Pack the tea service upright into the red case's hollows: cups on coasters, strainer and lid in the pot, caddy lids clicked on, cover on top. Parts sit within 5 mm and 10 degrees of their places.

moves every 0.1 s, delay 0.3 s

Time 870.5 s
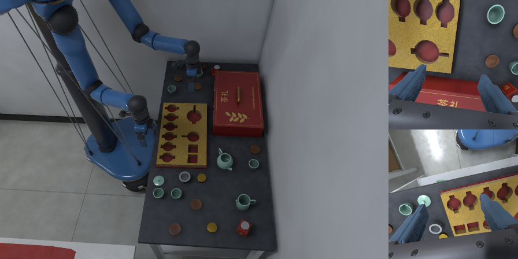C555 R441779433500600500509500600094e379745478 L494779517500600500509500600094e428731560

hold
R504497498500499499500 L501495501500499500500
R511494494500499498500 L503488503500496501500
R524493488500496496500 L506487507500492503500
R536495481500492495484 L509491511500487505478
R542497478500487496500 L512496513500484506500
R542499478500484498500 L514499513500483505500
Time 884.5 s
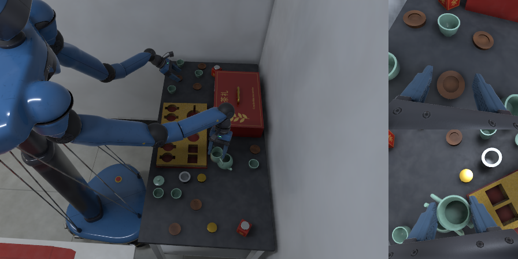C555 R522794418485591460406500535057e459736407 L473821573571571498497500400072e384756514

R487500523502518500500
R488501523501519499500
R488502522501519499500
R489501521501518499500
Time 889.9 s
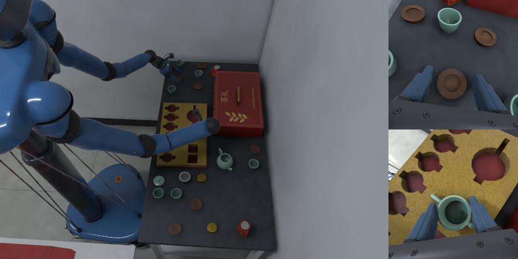C555 R494811462460582542573500569058e446749402 L473824573571571497497500400072e385755515

L500500500500500500490
L500500500500500500490
R500498500 L500498500500500500490
R500490500 L500491499
R499482497 L499482497500501500500
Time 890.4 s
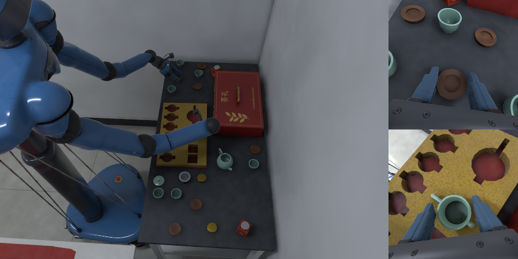C555 R494810461460582542573500569067e446749402 L473824573571571497497500400052e385755515

R497475486500505501500 L498476489500507500500
R496473474501510501500 L497474480500513500500
R494483462501514501500 L496477475500517500500
R493495455501517501505 L496483474500518500500
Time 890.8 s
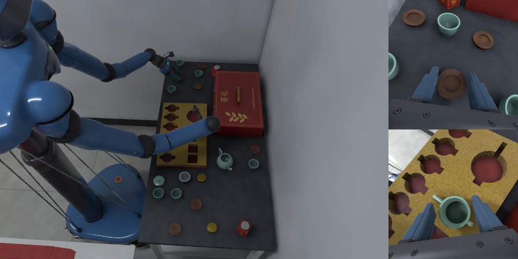C555 R494806461461582542573500569067e445750401 L473820573571571497496500400052e384756514

R492502453502518502500 L497487474500518500500
R492506453502517502500 L497491474499518500500
R492507453502517501500 L497495474499518500500
R493507453502518501500 L497498474500518500500
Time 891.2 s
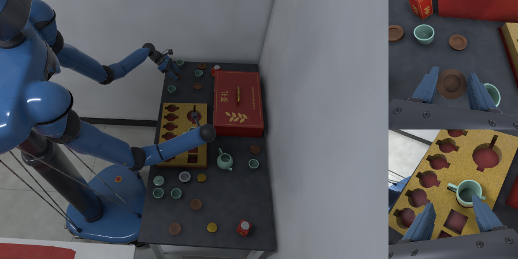C555 R491799443471580552587500549067e430761387 L472809561567571479470500404052e383757511

R493507453502518501500 L496499474500518500500
R492507453501518501500 L496499474499517500500
R492507452501518501500 L497499473499517500500
R493507453502518500500 L496500474500518500500
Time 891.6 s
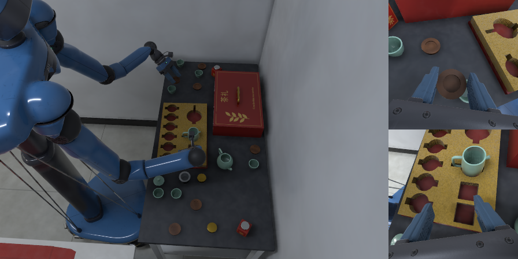C555 R488802422485578561597500523072e416766378 L470808550559571462445500416052e385757511

R493507453502518500500 L496500475500518500500
R493507453501517500500 L497499474500517500500
R493507453501517500500 L496499474500517500500
R493507453501518500500 L496499474500518500500
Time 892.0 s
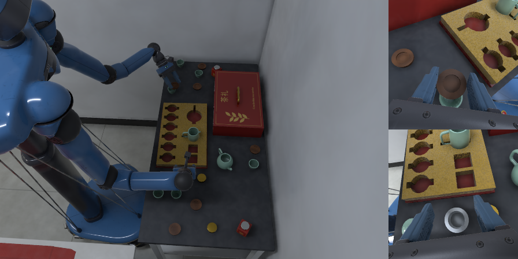C555 R485804403500576565600500499072e406768376 L469807539548571449427500431052e387756511

R493507453501518500500 L496499474499518500500
R493507453501518499500 L496499474499517500500
R494507452501518499500 L497499474500517500500
R493508453501518499500 L497500475500518500500
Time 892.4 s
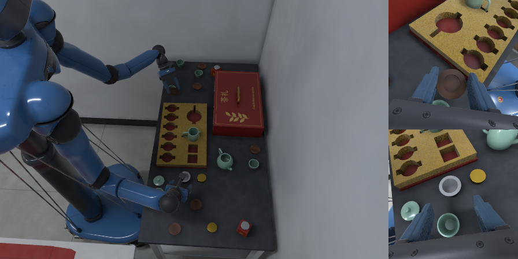C555 R482807380521574564595501468072e397768377 L467807526531571436410500457052e391755510

R493509453501518499500 L496502475500517500500
R494511454501517500500 L496504475500516500500
R495515460501515500500 L497508478500515501500
R496518469500512499500 L498512483500512501500
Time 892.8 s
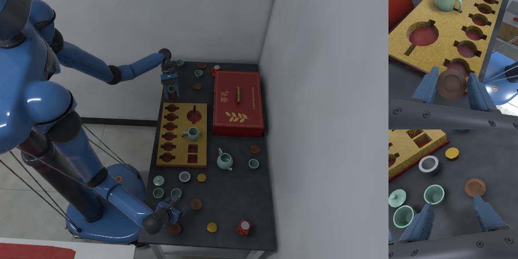C555 R479811359539572557582500443072e396768377 L466807515513571430402500482052e396753507

R498518482499507499500 L498514490500507500500
R499514493 L499513497
R500508498 L500507501
L500502501
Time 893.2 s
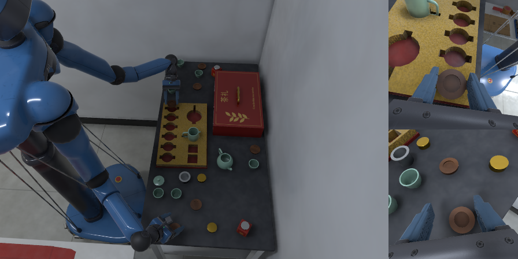C555 R477817343551570549569500428072e397768376 L464812506497571429400499503052e400751506

hold
hold
L500500499
L499502498
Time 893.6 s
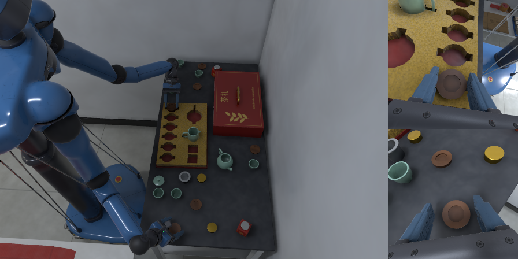C555 R477820342551571549569500427072e397768376 L464815506497571429400499503052e401751506

L499504499
L500506500
R500503500 L500507500
R500507499 L500507500
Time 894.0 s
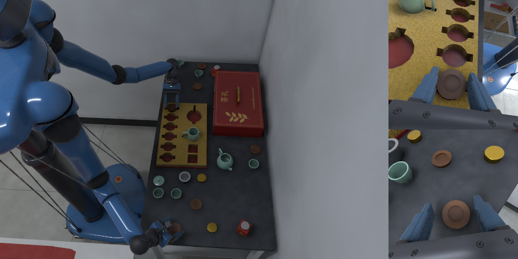C555 R477820342551571548569500427072e397768376 L464815505497571429400499503052e401751506

R500507499 L500505500
R500506500 L500503500
hold
hold
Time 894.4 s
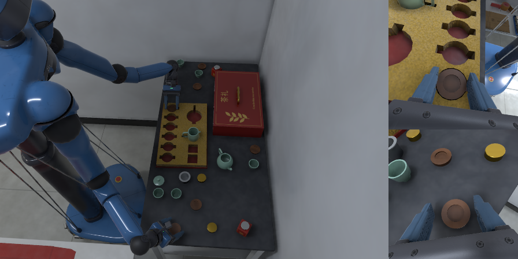C555 R477823342551571549569500427072e398768375 L464818505497571429400499503052e402750507

R500500500500500500460 L500500500500500500510
R500500500501500500460 L500500500500500500506
R500500500500500500460
hold
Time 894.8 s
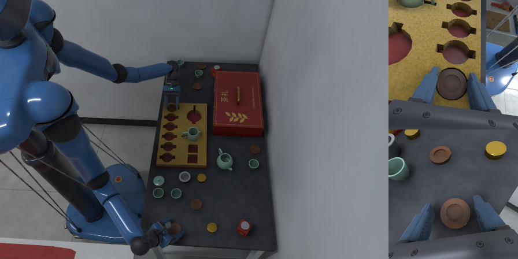C555 R477824342551571548569500427072e398768375 L464819505497571429400499503052e402750507

R500499500500500500460 L499500500
R499499500500500500460
R499498500500500500490 L500498500
R500490501500500500490 L500491500
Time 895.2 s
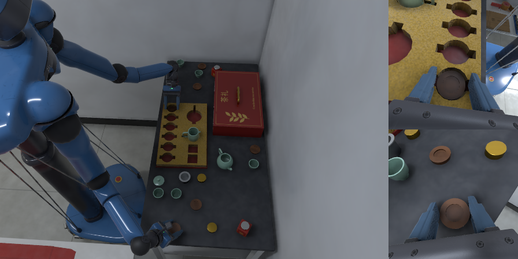C555 R477824342551571549569500427053e398768375 L464819505497571429400499503058e402750507

R501481504500500500490 L500482502500499500500
R503475518500497500500 L502475511500493500500
R505471534501494500500 L505471521501487500500
R506473545501492500500 L506475527501484500500
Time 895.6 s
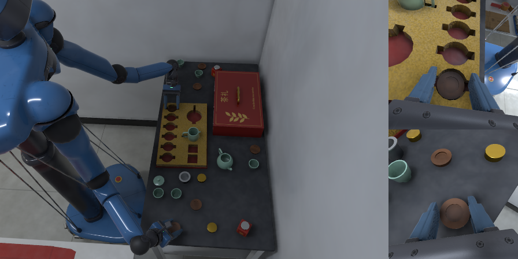C555 R477821342551571548569500427053e397768375 L464816505497571429400500503058e402751506

R506478549501491500500 L507482529500483500510
R505481551501491499500 L508485529500483500500
R504482551501491499500 L508485529501483500500
R502482551501490500500 L507485529501482500500
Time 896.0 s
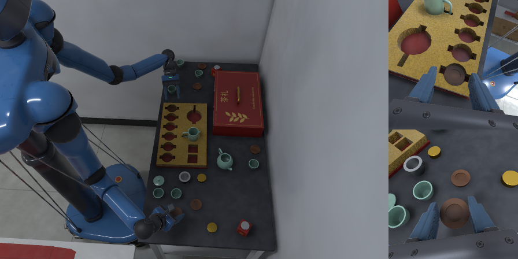C555 R479808361545571554576501435053e392768381 L467804516514572432402500480058e396753508

R500482551501490500500 L507486529501482500500
R499481551501490499500 L507486529501483501500
R498481551501490499500 L507485529501483501500
R497482551500490500500 L507486530501482500500
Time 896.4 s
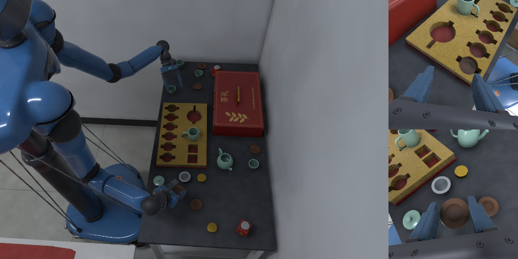C555 R480800384537571560585501447053e386768382 L470798530532573439411500454068e393753511

R496482551500491500500 L508486529501482500500
R495482551501490500500 L508486529501483501500
R493482551501490500500 L507485529501483501500
R491482550501490500500 L507486529501482501500
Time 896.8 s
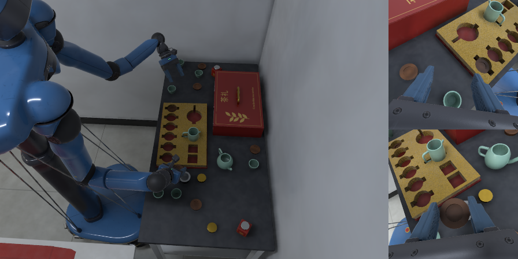C555 R479793404529571564591500459053e385768380 L473792541544574449425500434068e391753514

R489482550501490500500 L507486529501482500500
R488481550501490500500 L507486529501483500500
R487482549501490500500 L507486530501483501500
R485483549501490500500 L507487529501483501500
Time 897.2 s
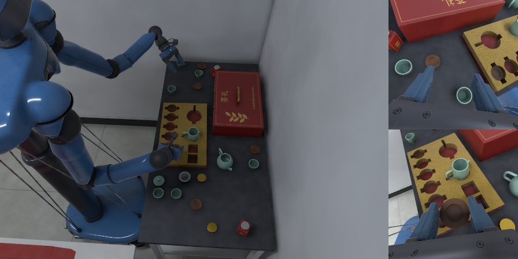C555 R474784429518571568597500474053e389768376 L477785556556575465448500415068e391751517

R484485548501490500500 L507490527501483501500
R485492542501491500500 L507497524500485501500
R486499535500492500500 L505503520500488501500
R492507521500495500500 L502509512501493500500
